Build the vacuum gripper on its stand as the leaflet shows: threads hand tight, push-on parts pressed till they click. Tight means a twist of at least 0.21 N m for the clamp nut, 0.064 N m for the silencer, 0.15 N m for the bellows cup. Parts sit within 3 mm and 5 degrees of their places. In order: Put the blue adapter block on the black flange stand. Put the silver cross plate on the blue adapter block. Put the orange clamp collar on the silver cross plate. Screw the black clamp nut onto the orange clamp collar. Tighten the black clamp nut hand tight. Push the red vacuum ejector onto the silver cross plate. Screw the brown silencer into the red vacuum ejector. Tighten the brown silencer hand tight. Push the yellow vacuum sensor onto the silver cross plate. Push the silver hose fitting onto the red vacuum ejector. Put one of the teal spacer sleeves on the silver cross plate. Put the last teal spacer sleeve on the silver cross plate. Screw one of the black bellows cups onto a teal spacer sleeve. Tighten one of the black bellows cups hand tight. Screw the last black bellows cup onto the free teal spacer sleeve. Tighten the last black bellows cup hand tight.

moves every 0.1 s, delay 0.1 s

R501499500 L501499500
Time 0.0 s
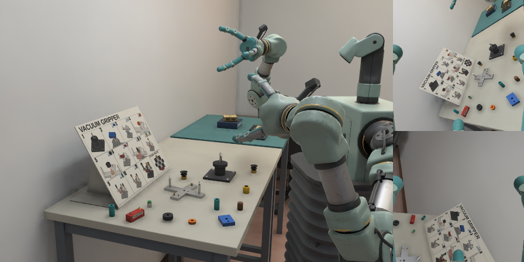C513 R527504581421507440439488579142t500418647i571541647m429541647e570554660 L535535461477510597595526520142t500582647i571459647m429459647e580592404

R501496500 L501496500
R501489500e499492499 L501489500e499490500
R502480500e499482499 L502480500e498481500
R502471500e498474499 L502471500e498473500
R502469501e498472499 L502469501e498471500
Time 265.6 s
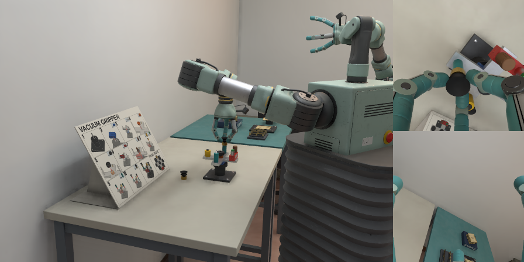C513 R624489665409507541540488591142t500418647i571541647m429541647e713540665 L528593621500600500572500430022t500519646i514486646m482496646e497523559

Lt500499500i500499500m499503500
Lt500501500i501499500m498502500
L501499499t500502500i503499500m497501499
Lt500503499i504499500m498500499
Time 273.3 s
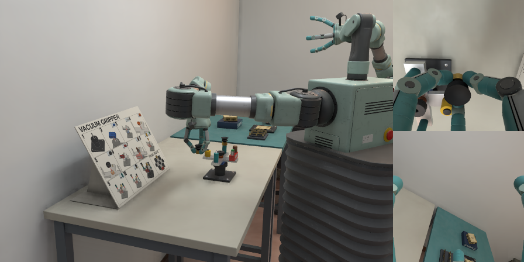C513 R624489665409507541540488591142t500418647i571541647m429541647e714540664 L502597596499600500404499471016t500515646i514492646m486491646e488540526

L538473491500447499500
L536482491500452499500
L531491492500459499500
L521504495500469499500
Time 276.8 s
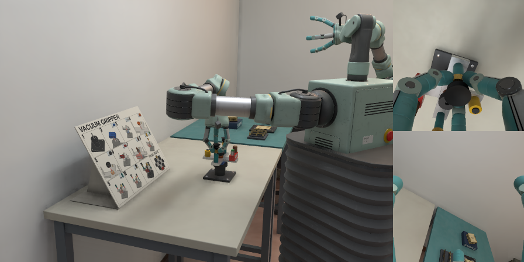C513 R624489665409507541540488591142t500418647i571541647m429541647e713540665 L518596592500600500408500462015t500514646i513492646m485492646e488541528

L500501500500578500500
L500501500500578500500
L501501500500579500500
L501501500500579500500
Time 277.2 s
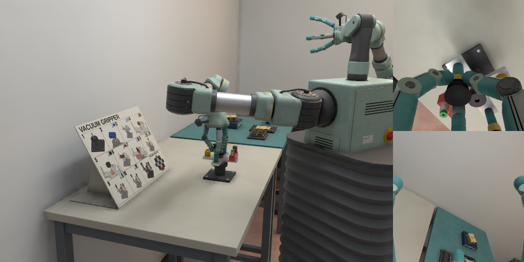C513 R624489665409507541540488591142t500418647i571541647m429541647e713540665 L518596592500600500417500556015t500514646i513492646m485492646e488536528

L501501500500579500500
L501501500500578499500
L502501500500578500500
L502501499500578500500e502488503
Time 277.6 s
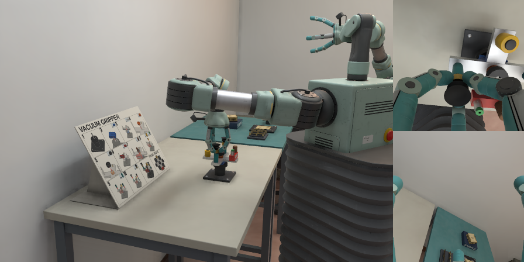C513 R624489665409507541540488591142t500418647i571541647m429541647e713540665 L518596592500600500480500598015t500514646i513492646m485492646e488534529

L502501499500579500500
L502501499500579500500
L502501499500578500500
L501501498500578500500
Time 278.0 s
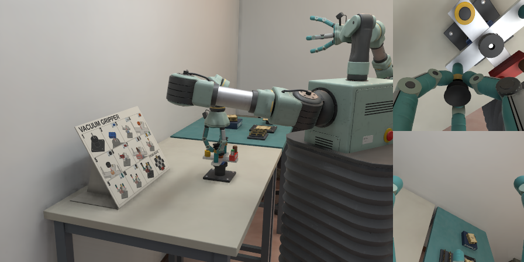C513 R624489665409507541540488591142t500418647i571541647m429541647e713540665 L518596593500600500563500578015t500514646i513492646m485492646e489531529

L501501498500578500500t499489495m516508491
L501501498500579500500
L501501498500579500500
L501501498500579500500
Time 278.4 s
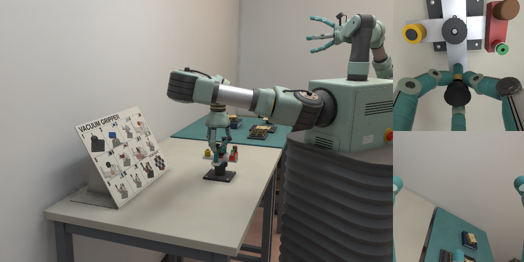C513 R624489665409507541540488591142t500418647i571541647m429541647e713540665 L519596592500600500600500491015t500514646i513492646m485492646e490528529

L500501498500578500500e502490501
L500501498499578500500
L500501498499578500500
L500501498500575500500
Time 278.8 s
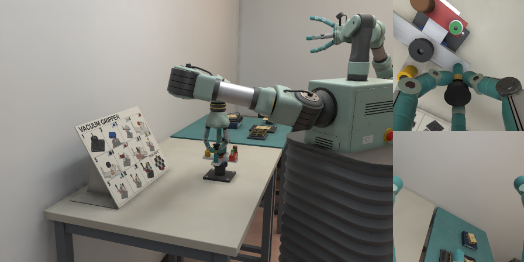C513 R624489665409507541540488591142t500418647i571541647m429541647e713540665 L519596592500600500556500417015t500514646i513492646m485492646e490525529

L500501499500554500500
L500501499500531500500
hold
L500501499
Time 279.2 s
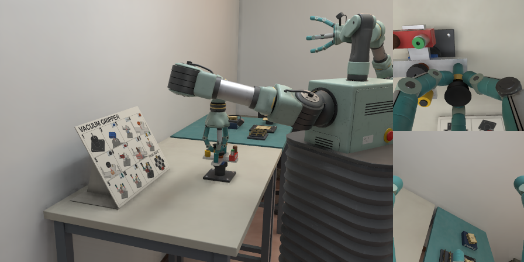C513 R624489665409507541540488591142t500418647i571541647m429541647e713540665 L519596592500600500513500401015t500514646i513492646m485492646e490524529

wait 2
Lt500494497i493504496m509504496
Lt500500499i499500500m501500500
Lt500502500i501499500m499499500
Lt500502500i502499500m498499500
Lt500503500i503498500m497498500
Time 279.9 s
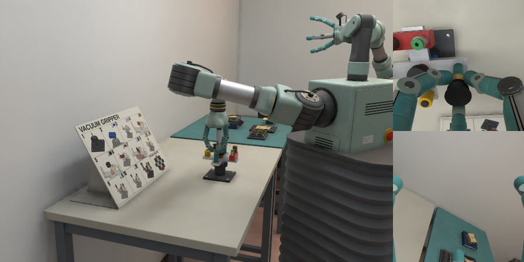C513 R624489665409507541540488591142t500418647i571541647m429541647e713540665 L519596592500600500512500401018t500516646i514491646m484491646e491523529

Lt500509500i507496500m493496500
Lt500509500i507496500
Lm496498500
Li503499501
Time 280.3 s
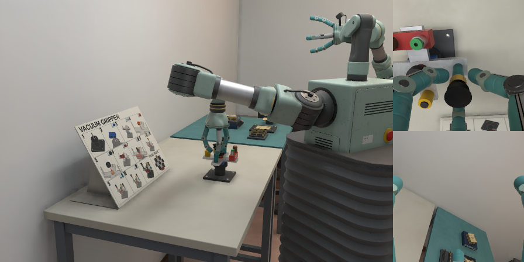C513 R624489665409507541540488591142t500418647i571541647m429541647e713540665 L519597592500600500512500401032t500524646i520488646m479488646e490524529

hold
L500498499500487500500
L500496499500465500500
L500495499500444500500
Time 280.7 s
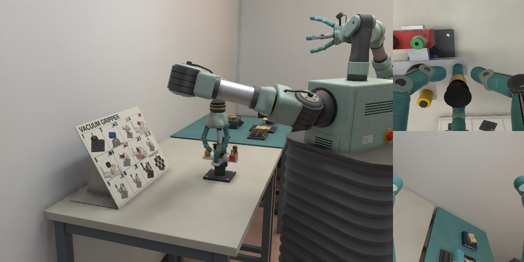C513 R624489665409507541540488591142t500418647i571541647m429541647e713540665 L518596592500600500524500403037t500526646i523487647m477487646e490524529

L500493500500433500500m500499501e499503501
L500493500500429500500e499503501
L500493500501427500500e500503502
L501493499500427500500
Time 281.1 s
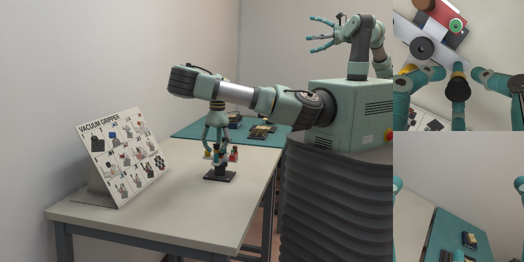C513 R624489665409507541540488591142t500418647i571541647m429541647e713540665 L518595592500600500579500439037t500526646i523487647m477486647e490525528

L500493499500427500500
L500493499500427500500
L500493500500427501500
L500494500500427501500
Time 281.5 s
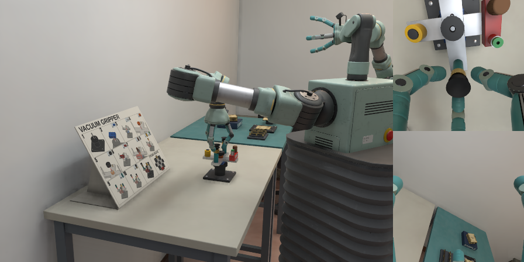C513 R624489665409507541540488591142t500418647i571541647m429541647e713540665 L518593592500600500598500518037t500526646i523487647m477486647e490527528

L501496500500427501500
L501498499500427500500e499506502
L501499499500427500500
L500499498500427500500
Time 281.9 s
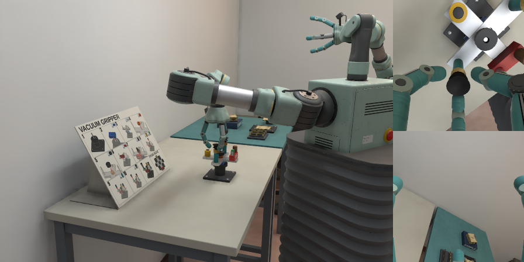C513 R624489665409507541540488591142t500418647i571541647m429541647e713540665 L518592592500600500554500584037t500526646i523487647m477486647e489529528

L500499499500427500500
L500498499500427501500
L501499499500426501500
L501499499500426500500e499506501
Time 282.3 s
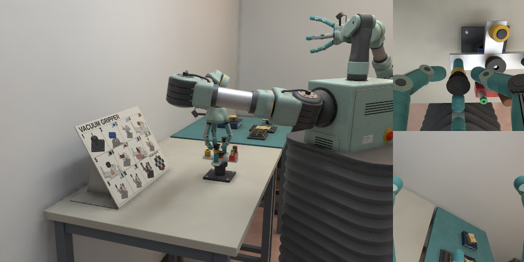C513 R624489665409507541540488591142t500418647i571541647m429541647e713540665 L518592592500600500474500597037t500526646i523487647m477486647e489531528

L501499499500427500500
L500499499500427500500
L500499499500427500500
L500499499500427500500
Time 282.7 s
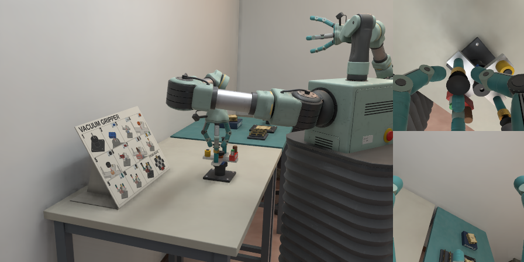C513 R624489665409507541540488591142t500418647i571541647m429541647e713540665 L518592592500600500407500536037t500526646i523487647m477486647e489535528

L501499499500427500500
L501499499500427500500
L501499499500427500500
L500499499500427501500e500507505
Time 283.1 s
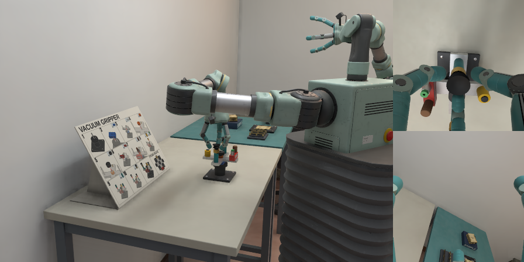C513 R624489665409507541540488591142t500418647i571541647m429541647e713540665 L518592592500600500410501456037t500526646i523487647m477486647e488538528

L501499499499427500500
L501499499500434500500
L501499499500446500500
L500499499500458500500
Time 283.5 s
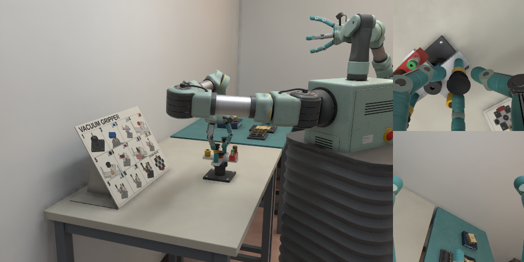C513 R624489665409507541540488591142t500418647i571541647m429541647e713540665 L518592592500600500459500409037t500526646i523487647m477486647e488540529

L500498499500465500500
L500499499500469500500e499514504
L501499499500477500500
hold
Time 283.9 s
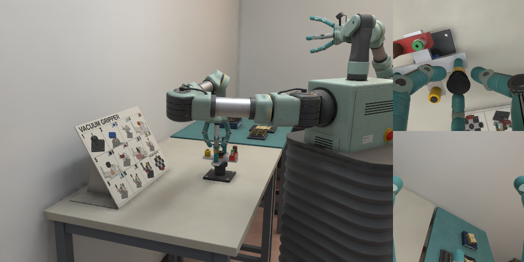C513 R624489665409507541540488591142t500418647i571541647m429541647e713540665 L518592592500600500499500400037t500526646i523487647m477486647e488542529

hold
hold
hold
Lt500498501i496502500m504503500
Lt500496501i495503500m505503500
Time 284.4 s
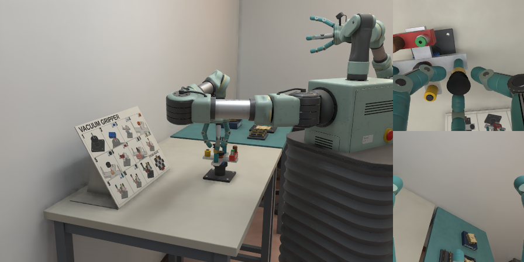C513 R624489665409507541540488591142t500418647i571541647m429541647e713540665 L518592592500600500506500400037t500526646i523487647m477486647e488545530

Lt500496500m505503499
Lt500494500i495503500m505503500
Lt500494500i495503500m505503500
Lt500497500i499500500m501500500
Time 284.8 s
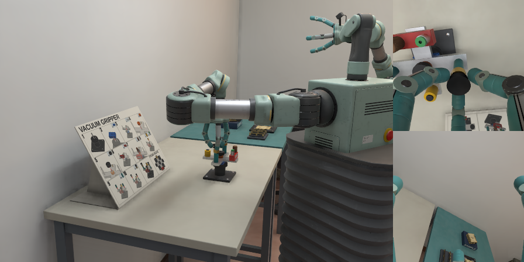C513 R624489665409507541540488591142t500418647i571541647m429541647e713540665 L518592592500600500506500400026t500521648i518490648m482489648e488545530

Lt500496497i493504496m507504496
Lt500491495i487508492m513508492
Lt500487493i482511489m518511489
Li483510490m517510490
L501499499500503500500i483509491m516509491
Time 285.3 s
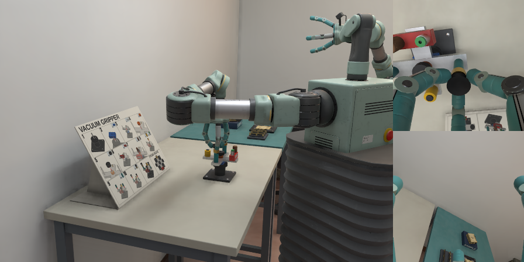C513 R624489665409507541540488591142t500418647i571541647m429541647e713540665 L518592592500600500506500400024t500520646i517491646m483490646e488545530

L501499499500522500500
L501499499500545500500
L500499499500564500500
L500499499501573500500
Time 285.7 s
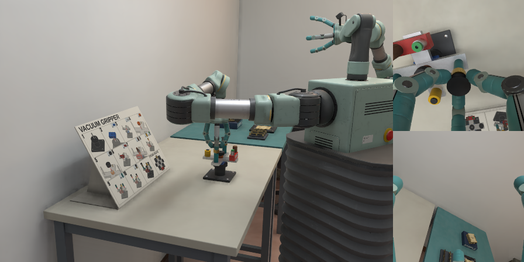C513 R624489665409507541540488591142t500418647i571541647m429541647e713540665 L518592592500600500486500401023t500520646i516490646m483490646e488544530

L500499499500576500500
L500499499500576500500
L500499499500576500500
L500499499500576500500
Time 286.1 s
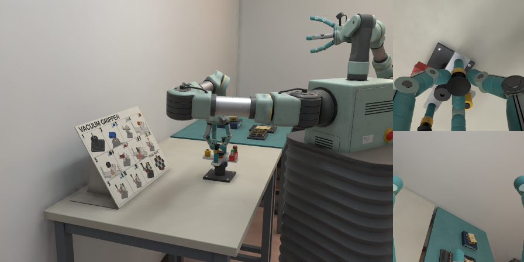C513 R624489665409507541540488591142t500418647i571541647m429541647e713540665 L518592592500600500417500444023t500520646i516490646m483490646e488541529

L500499499500577500500
L500499499500577500500
L500499500500577500500t500488495i485511491m517509491
L500499499500576499500
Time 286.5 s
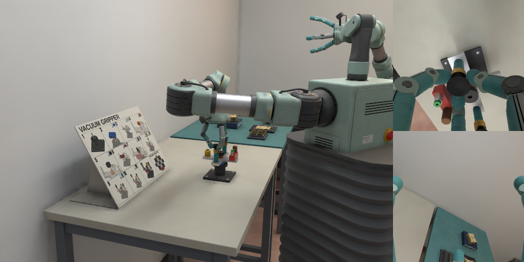C513 R624489665409507541540488591142t500418647i571541647m429541647e713540665 L518592592500600500404500527023t500520646i516490646m483490646e488538529

L500499499500576499500
L500499499500576500500
L501499499501577500500e502488501
L501499499501577500500
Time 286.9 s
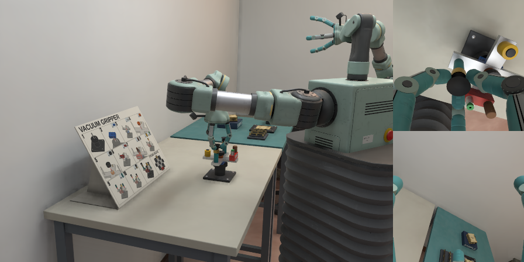C513 R624489665409507541540488591142t500418647i571541647m429541647e713540665 L518592592500600499457501591023t500520646i517490646m483490646e488535529

L500499499500577500500
L500499499500577500500
L500499499500577500500
L501499500500576500500
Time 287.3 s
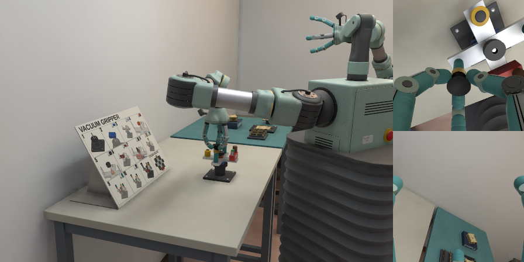C513 R624489665409507541540488591142t500418647i571541647m429541647e713540665 L518592592500600500542500591023t500520646i517490646m483490646e489532528

L501499499500576500500
L501499499500576500500
L501499499500577499500
L501499499500577500500e502490502
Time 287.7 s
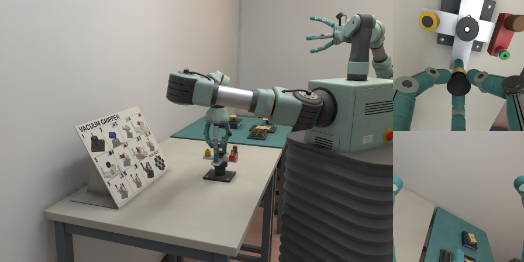C513 R623489665409507541540488591142t500418647i571541647m429541647e713540665 L518592592500600500596500527023t500520646i517490646m483490646e489529528

L501499499500577500500
L500499499500576500500
L500499499500576500500
L500499499500574500500
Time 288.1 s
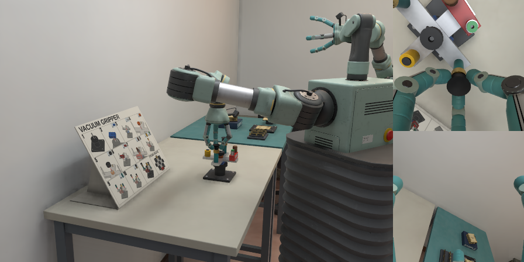C513 R624489665409507541540488591142t500418647i571541647m429541647e713540665 L518592592500600500576500435023t500520646i517490646m483490646e490526528

L501499499500555500500
L500499499500532500500
hold
hold
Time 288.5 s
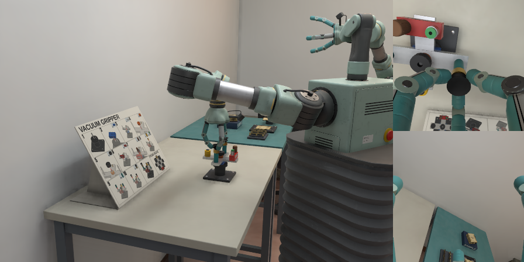C513 R624489665409507541540488591142t500418647i571541647m429541647e713540665 L518592592500600500529500404023t500520646i517490646m483490646e490525528

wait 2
Lt500493497i491506496m510505496
Lt500499500i499501500m501501500
Lt500501500i501499500m499499500
Lt500502500i502499500m498499500
Lt500503499i503498499m497498499
Lt500504500m497498500
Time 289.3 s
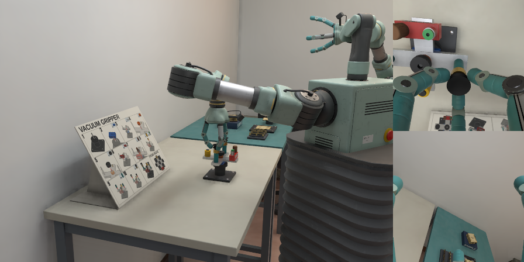C513 R624489665409507541540488591142t500418647i571541647m429541647e713540665 L518592592500600500527500404028t500522646i519489647m481489647e490525528

Lt500503500i503498500m497498500
L501499499
L501499499500489500500m498499500
L501499499500466500500i501499500
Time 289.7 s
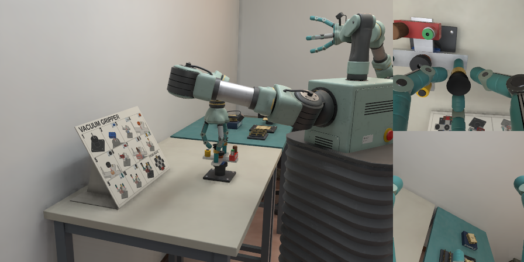C513 R624489665409507541540488591142t500418647i571541647m429541647e713540665 L518592592500600500527500404035t500526646i522488646m478487646e490525528

L501498499500444500500t500501500e500503503
L500498499500430500500
L500498499500425500500
L500498499500423500500
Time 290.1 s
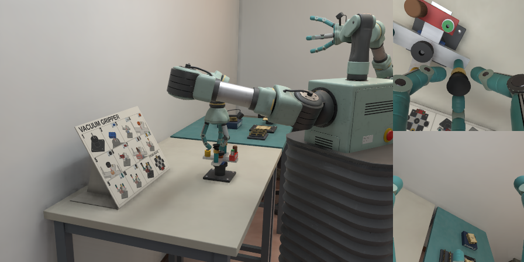C513 R624489665409507541540488591142t500418647i571541647m429541647e713540665 L518592592500600500577500436037t500526646i523487646m477487646e490526528

L501499499500423500500
L501499499500423501500
L501499499500423501500
L501498499500423501500e499505503
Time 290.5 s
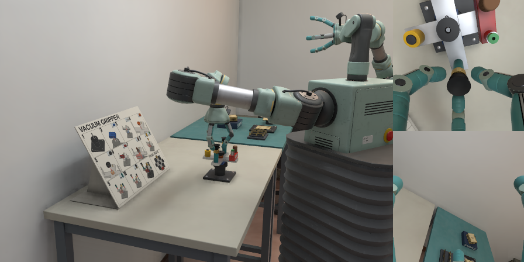C513 R624489665409507541540488591142t500418647i571541647m429541647e713540665 L518592592500600500598500517037t500527646i523487646m477487646e489530528

L501498499500423500500
L500499499500423500500
L500499499500423500500
L500499499500423500500
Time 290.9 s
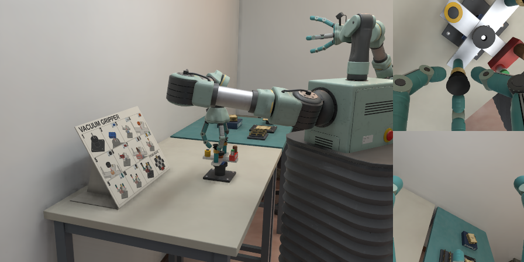C513 R624489665409507541540488591142t500418647i571541647m429541647e713540665 L518592592500600500559500581037t500527646i523487646m477487646e489531528

L501499499500423500500
L501499499500423501500
L501499499500423501500
L501499499500423501500e499506502
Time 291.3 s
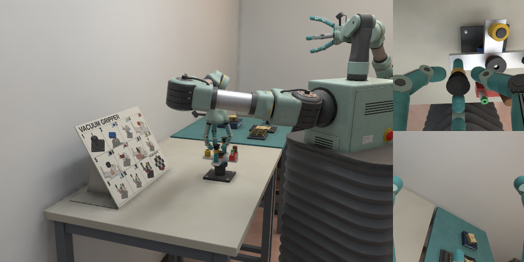C513 R624489665409507541540488591142t500418647i571541647m429541647e713540665 L518592592500600500466500594037t500527646i523487646m477487646e488535529

L500499499500423500500
L500499499500423500500
L500499499500423500500
L501499499500423500500
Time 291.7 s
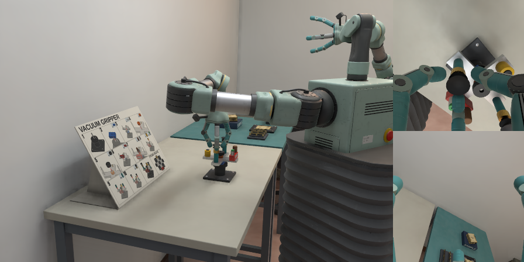C513 R624489665409507541540488591142t500418647i571541647m429541647e713540665 L518592592500600500406500534037t500527646i523487646m477487646e488538529

L501499499500423500500
L501499499500423500500
L500499499500423500500
L500499499500423500500
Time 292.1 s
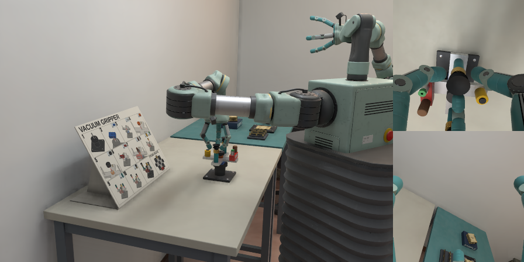C513 R624489665409507541540488591142t500418647i571541647m429541647e713540665 L518592592500600500409500459037t500527646i523487646m477487646e488541529

L501499499500429500500
L501499499500443500500e501505504
L501499499500457500500
L500498499500466500500
